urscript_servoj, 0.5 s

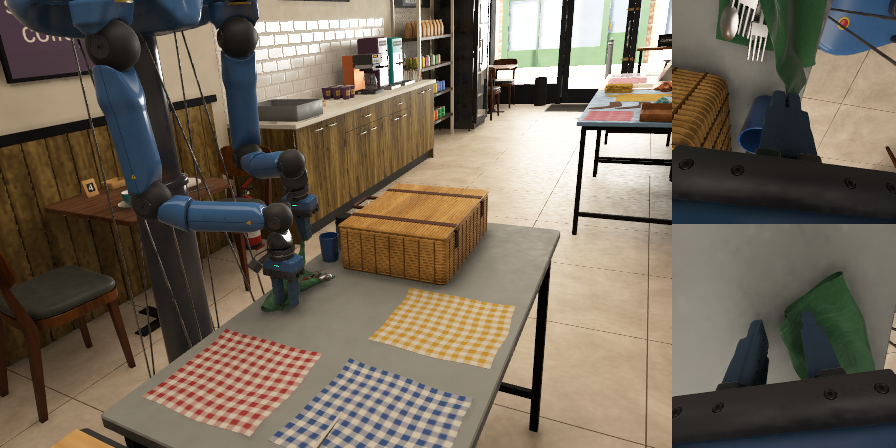R joints -21 -3 91 0 -87 -69, 388 -96 825, 0 0 -100, -100 0 0, 34. L joints -29 -14 116 -8 -106 117, 317 118 915, 1 14 -99, -100 1 0, 2. Torso joints 802. Base. Camera 1115 -1030 1451, -49 80 -34, 87 49 -7
servoj([-0.3690, -0.0594, 1.5803, 0.0010, -1.5247, -1.1982]) # right
rq_move(162) # right
servoj([-0.5011, -0.2374, 2.0242, -0.1318, -1.8478, 2.0343]) # left
rq_move(251) # left
set_torso([0.802])
set_base([0.000, 0.000, 0.0000])

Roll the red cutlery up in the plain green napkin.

servoj([-0.3709, -0.0729, 1.6471, 0.0010, -1.5773, -1.1962]) # right
rq_move(154) # right
rq_move(255) # left
set_base([0.000, 0.000, -0.0002])
